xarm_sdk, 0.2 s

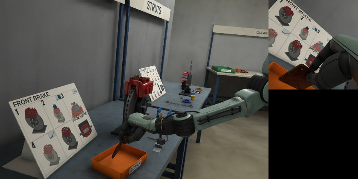R 530 471 838, 55 15 -82, 79 22 57, 0, tips 19 46 148, 24 64 151, 8 54 76, -13 52 68. Base. Camera -88 1060 1241, 69 -69 -22, -69 -71 9
arm.set_servo_cartesian([529.5, 470.8, 838.1, 145.2, 0.3, 105.5])
arm.set_gripper_position(0)
arm.move_thumb(19.4, 46.3, 147.8)
arm.move_index(23.7, 64.0, 150.5)
arm.move_middle(8.0, 53.8, 75.9)
arm.move_ring(-13.3, 52.0, 67.8)
base.move(0.0, 0.0, 0.0)

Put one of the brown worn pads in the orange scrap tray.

arm.set_servo_cartesian([532.1, 473.5, 812.8, 144.8, -0.1, 105.4])
arm.move_thumb(25.4, 61.3, 142.8)
arm.move_index(25.3, 47.9, 144.2)
arm.move_middle(8.0, 53.0, 76.6)
arm.move_ring(-13.3, 51.4, 68.1)
base.move(-0.3, 0.0, 0.0)
